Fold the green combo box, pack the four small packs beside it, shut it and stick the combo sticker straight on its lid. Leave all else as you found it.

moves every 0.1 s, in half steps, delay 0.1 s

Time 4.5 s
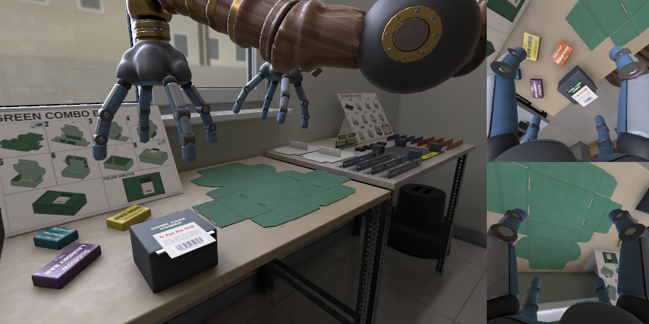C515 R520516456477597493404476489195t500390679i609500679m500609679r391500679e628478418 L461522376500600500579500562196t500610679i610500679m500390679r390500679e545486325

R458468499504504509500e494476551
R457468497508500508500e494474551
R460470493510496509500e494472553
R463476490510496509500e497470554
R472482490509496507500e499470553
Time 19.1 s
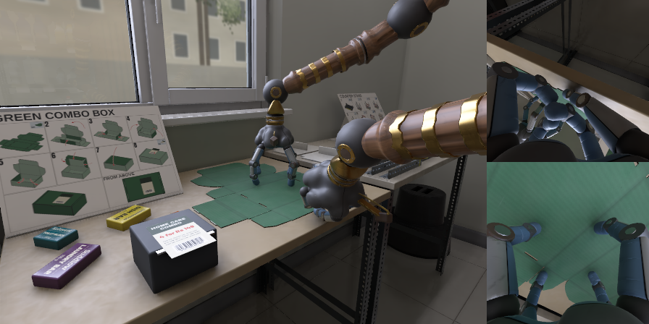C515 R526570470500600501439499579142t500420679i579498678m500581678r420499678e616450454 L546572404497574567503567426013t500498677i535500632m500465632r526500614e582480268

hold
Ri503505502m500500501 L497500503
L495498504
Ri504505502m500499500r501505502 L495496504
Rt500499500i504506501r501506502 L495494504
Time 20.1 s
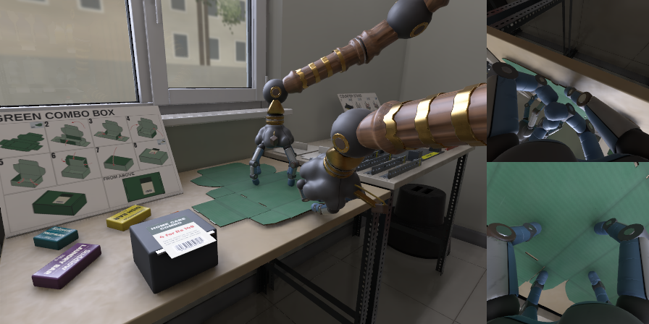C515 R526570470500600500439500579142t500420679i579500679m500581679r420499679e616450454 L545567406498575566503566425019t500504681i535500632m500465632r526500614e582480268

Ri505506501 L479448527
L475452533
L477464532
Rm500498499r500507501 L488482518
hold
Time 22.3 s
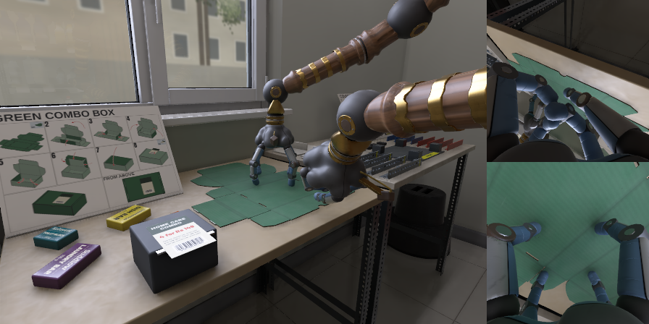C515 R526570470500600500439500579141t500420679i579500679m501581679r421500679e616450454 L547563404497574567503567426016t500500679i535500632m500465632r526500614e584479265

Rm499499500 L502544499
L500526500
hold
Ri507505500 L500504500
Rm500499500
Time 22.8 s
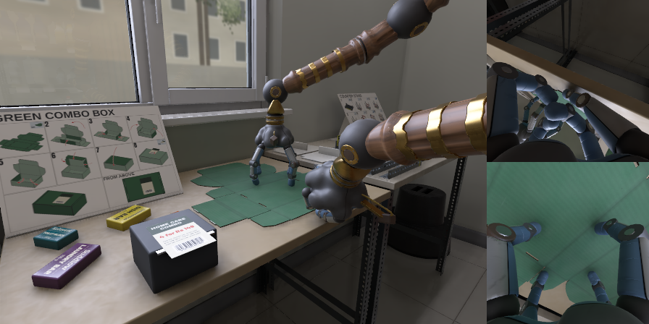C515 R526570470500600500439500579141t500420679i579500679m500580679r421500679e616450454 L547572403497574567503567426013t500497677i535500632m500465632r526500614e582479266

hold
Ri507504501r497507501 L496502506
L490502513500502500500
Rm500498501 L487502516
Ri508504501r497506501 L487502516
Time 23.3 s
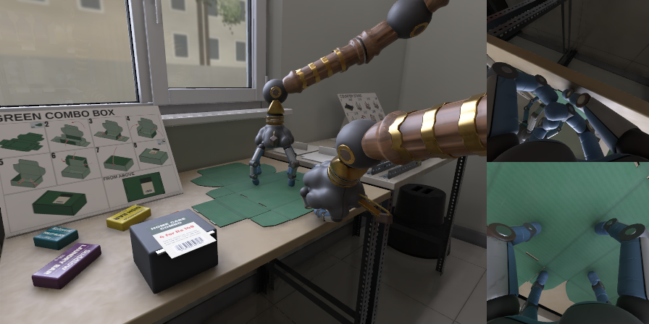C515 R526570470500600500439500579141t500420679i579500678m500580679r420500679e616450454 L546572404498574567502567426012t500497677i535500632m500465632r526500614e581480267

L492502512
hold
Rr497507501 L498500505
hold
Rt500501499m500498500 L496498506
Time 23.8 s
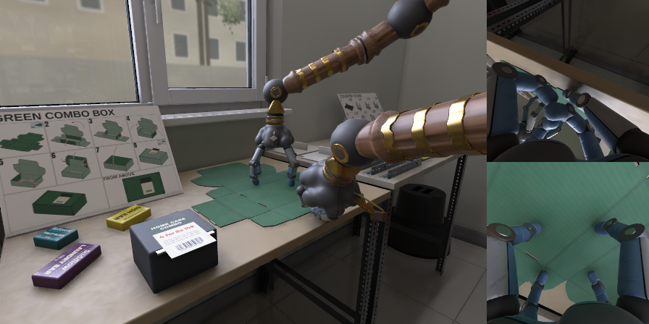C515 R526570470500600501439499579141t500420679i579500678m500580679r420500679e616450454 L545572406498574567502567426013t500498677i535500632m500465632r526500614e580481268

L496496506
L494494507
Ri508505502 L494492507
Rt500499501 L494492507
L494490507
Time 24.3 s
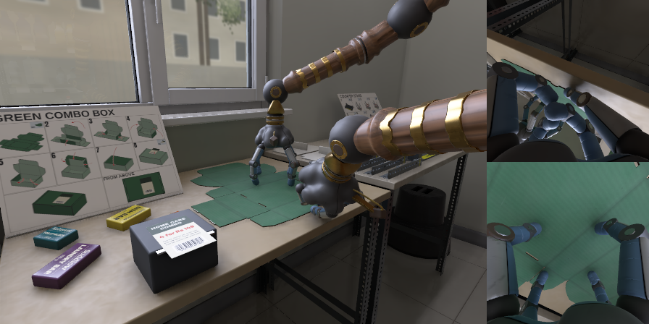C515 R526570470500600500439500580139t500421678i579500679m500580679r421500679e616450454 L545571406498574567502567426017t500502680i535500632m500465632r526500614e580481269

Ri509504501r496507501 L494490507
L494490507
R503528497 L501494502
L505498496
Ri509503500 L508510492
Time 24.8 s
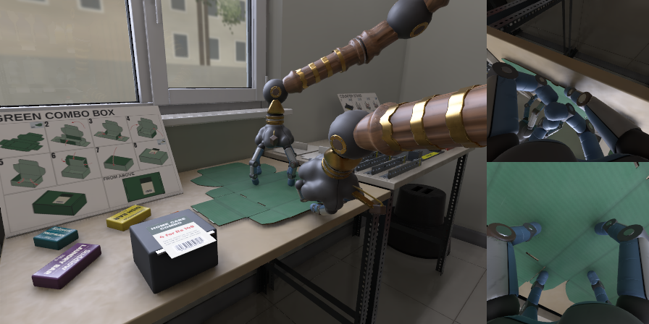C515 R526570471500600500440500580140t500420679i579501679m500579679r421500679e616450454 L545569406498574567502567426018t500503680i535500632m500465632r526500614e580481268

L506518493
Rm500500499 L500516500
L496510506
Rm500501500 L495504509
Ri510503500r495506501 L495502509
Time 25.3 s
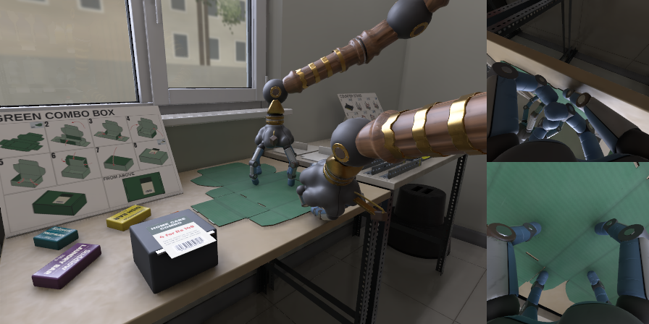C515 R526570470500600500440500580139t500420679i579501679m500579678r421500679e616450454 L545572406498574567502567426014t500498678i535500632m500465632r526500614e580481268

Ri510502500 L494498507
L494494507
L492482508e510500502
L491466510
L487452516
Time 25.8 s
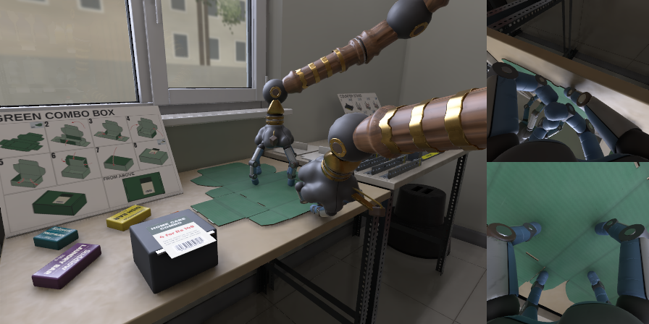C515 R526570470500600500440500580141t500420679i580501679m500580679r420500679e616450454 L545569407498575567502567426018t500503680i535500632m500465632r526500614e581481269

Ri510501500 L484446522
Ri509500500 L475446533
L469448539
Rt500499500i505498501m502498501 L476464534
Rt500501500i499498501m502496501r501501501
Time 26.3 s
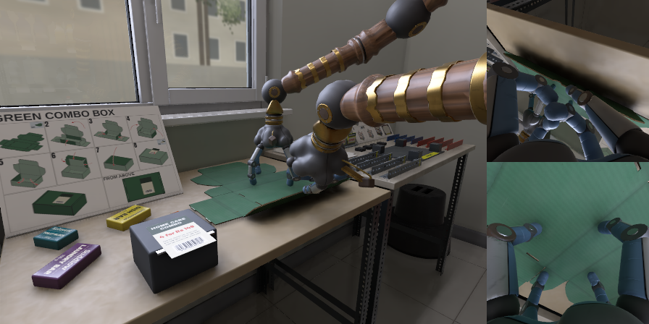C515 R525570471500600500440500580141t500422679i585503678m498582678r420501679e615450453 L540556412498575566502566425022t500506682i535500632m500465632r526500614e581482271

Rt500504500i491497501m502491500r507499500
Rt500508500i485498501m502486500r513499500
Rt500511500i481498501m501483500r517500500
Rt500509499i483498500m501488500r516500500
Rt500505500m500493500r512500500
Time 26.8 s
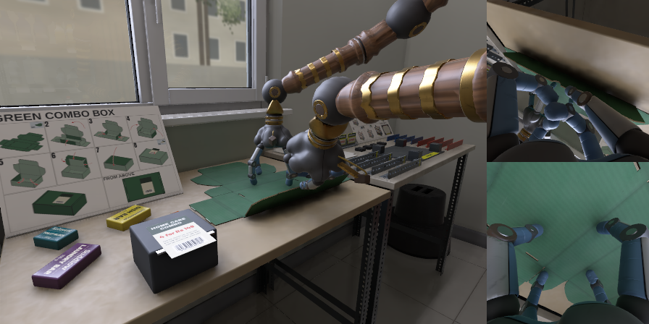C515 R525570471500600500440500580126t500426679i581501679m500572679r422500678e615450454 L539556413498575566502566425020t500505681i535500632m500465632r526500614e580482273

Rt500499500i492499500m500501500r505500501 L502500499
Rt500497501i496499501m500503501r502500501 L508512477502502499500
Rt500496500i498499501m500504501r500500501 L513528455502504499500
Rt500495500i499499501m500506501r499501501 L512548458
Ri500500501 L508558477501502502500
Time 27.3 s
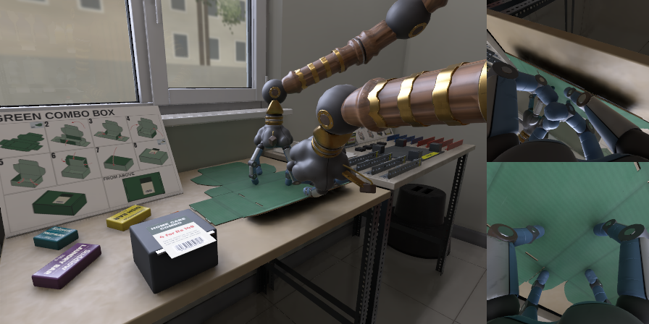C515 R525570471500600500439499580124t500427678i577501678m500570678r425499678e615450454 L541560407500574567501567426017t500501679i535500632m500465632r526500614e581481269

Ri501499501m500507501r498500501 L493544505
Rt500496501 L481520526
Rr497500501 L473492538
L472470541
Ri502499501m500507501 L469464544
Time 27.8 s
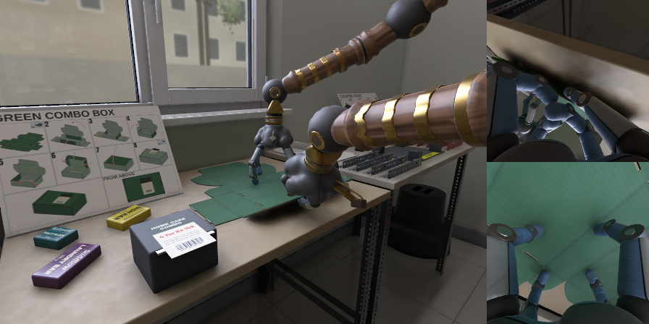C515 R525570471499600500439499579127t500425679i577501678m500571678r425500678e615450454 L537566412500574567500567426018t500502680i535500632m500465632r526500614e578483273

L465466550
L462478553500500500500
L461494556
L465506550
L471512543
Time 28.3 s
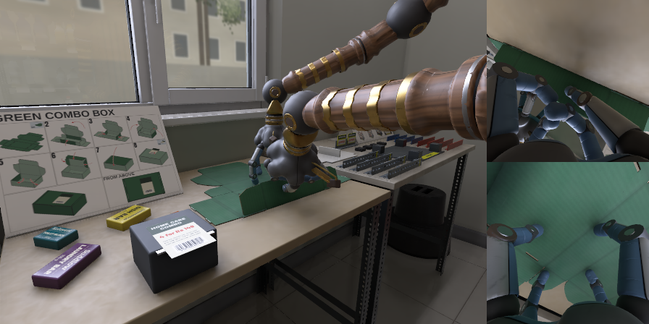C515 R525570471499600500439499579128t500425679i577501678m499572678r425500678e615450454 L528561424500574567500567426019t500504681i535500632m500465632r526500614e573486284

Rt500496500 L482510525
L493502505500502500500
L499492478495520504500
L502484454490542507500
L502486440487552506500
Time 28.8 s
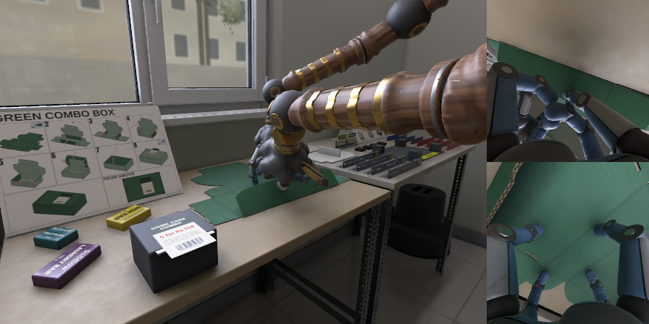C515 R525570471499600500439499580128t500424679i577501678m499572679r425500678e616450454 L526561424506576565491565424014t500499678i535500632m500465632r526500614e570487289

L500494439487552506500
L492506440487554506500
L484512442487554506500
L469514444487552506500
L456514443487552506500
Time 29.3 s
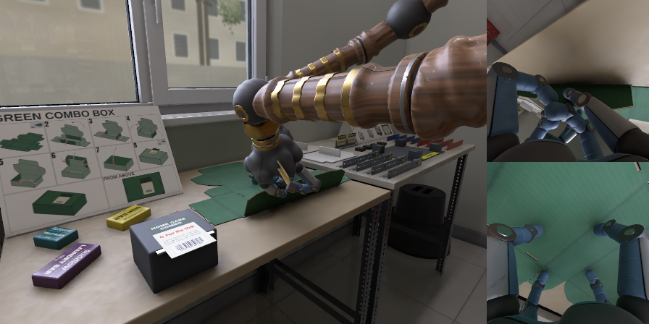C515 R525570471499600501439499580129t500424679i577501678m499573679r425500678e616450454 L524562408529583547451555432015t500500679i535500632m500465632r526500614e566488291

L445508443487550506500
L442502447487544506500
L463500466490526502500
L489500485494510501500
L500500496
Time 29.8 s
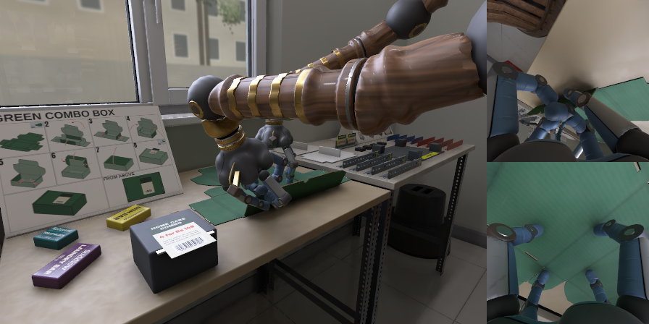C515 R525570471499600501439499580130t500424679i577501678m499573679r424499678e616450454 L512563396539588528429548449015t500500679i535500632m500465632r526500614e560489304

hold
L497500503
L476494519
L456486539
L456486554500502500500
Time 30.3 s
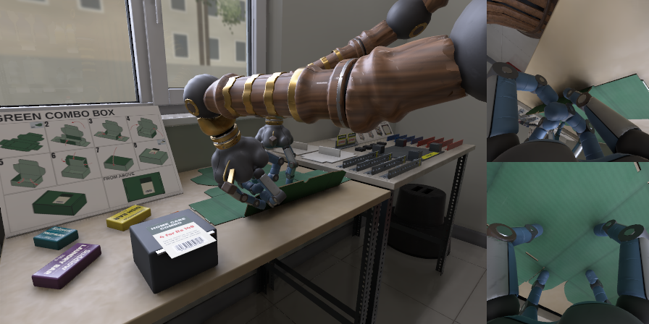C515 R525570471499600501439499580130t500424679i577501678m499573679r425500678e616450454 L508562398539588527428548449015t500500679i535500632m500465632r526500614e558489308

L468490562
L491492565
L514492564
L539494551
L558496538
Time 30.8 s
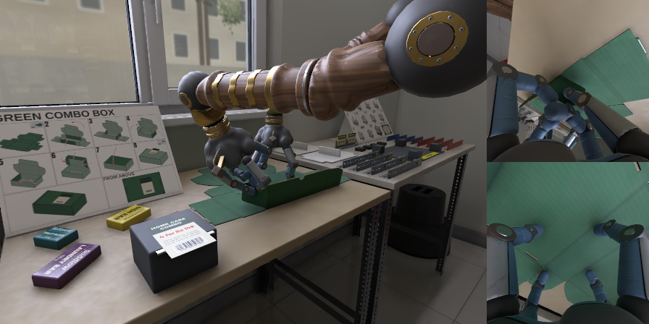C515 R525570471499600501439499580130t500424679i577501678m499573679r424499678e616450454 L505560414539588527428548450016t500501679i535500632m500465632r526500614e552487324

L567504523
L569510509
L562516497
L552518490
L532512493
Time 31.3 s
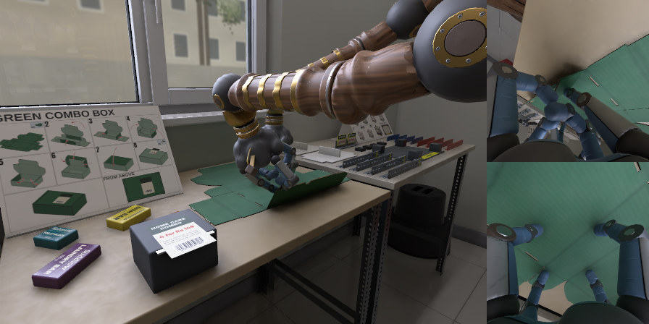C515 R525570471499600501439499580130t500424679i577501678m499573679r425500678e616450454 L522562418539588527428547450016t500501679i535500632m500465632r526500614e557488317

L503502497
L463484496500500500500
L428470490
L415470476501496497500
L419480463504492494500
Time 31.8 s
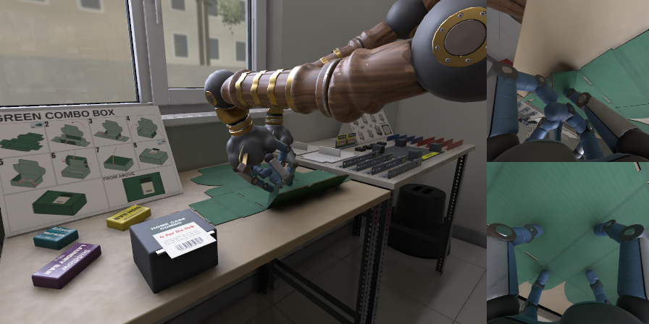C515 R525570471499600501439499580130t500424679i577501678m499573679r425500678e616450454 L514559416539588528428547449016t500500679i535500632m500465632r526500614e556488318

L420490465510482489500
L417498479515470485500
L419506498518462481500
L422510516517458484500
L428518540511458491500
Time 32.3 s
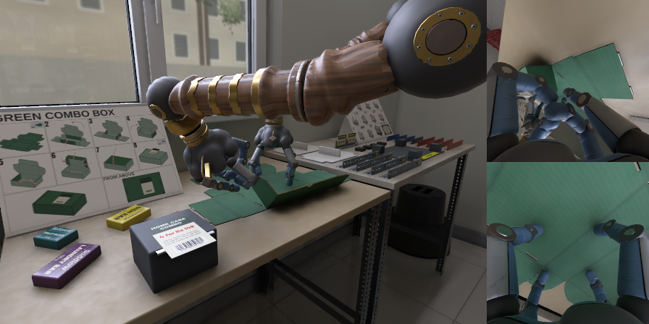C515 R525570471499600501439499580130t500424679i577501678m499573679r424500678e616450454 L492557411541578548449563441016t500500679i535500632m500465632r526500614e551487322

L436524558507460495500
L440528572502462499500
L443532575499464503500
L453534564500470504500e483486547
L464534548500476504500
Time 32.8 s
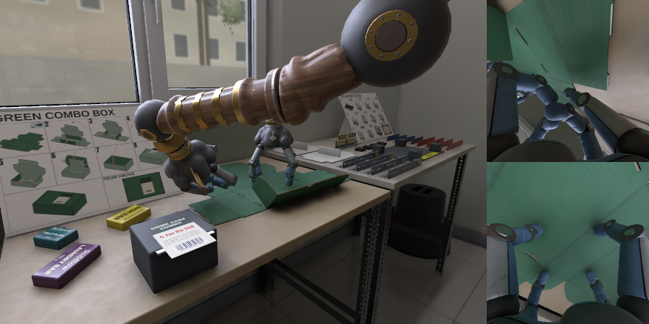C515 R525570471499600501439499580130t500424679i577501678m499573679r424500678e616450454 L474565429525574563475568431016t500500679i535500632m500465632r526500614e543484333

L480536530499484503500
L493536514
L500522504
L503508501499498503500
hold
